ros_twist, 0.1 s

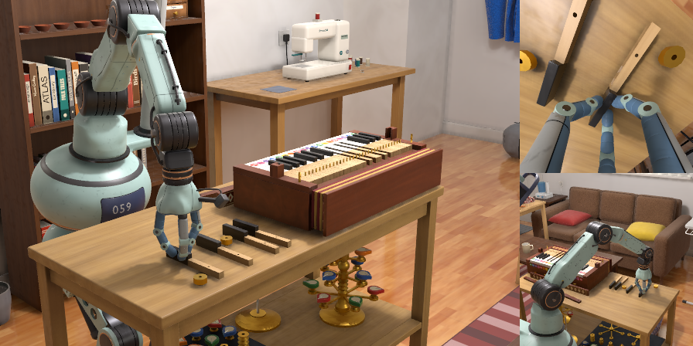R 525 -216 27, 0 0 -100, -1 -100 0, 14, tips 0 -14 147, 13 9 147, -13 9 147. Base. Camera 1543 -1056 602, -66 69 -30, 73 69 -1

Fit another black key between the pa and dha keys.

twist: {linear: {x: 0.000, y: 0.000, z: 0.039}, angular: {x: 0.00, y: 0.00, z: 0.00}}
gripper: {position: 0.000}
thumb: {thumb_x: 0.000, thumb_y: 0.000, thumb_z: 0.000}
index: {index_x: 0.000, index_y: 0.000, index_z: 0.000}
middle: {middle_x: 0.000, middle_y: 0.000, middle_z: 0.000}
cmd_vel: {linear: {x: 0.000, y: 0.000}, angular: {z: 0.00}}
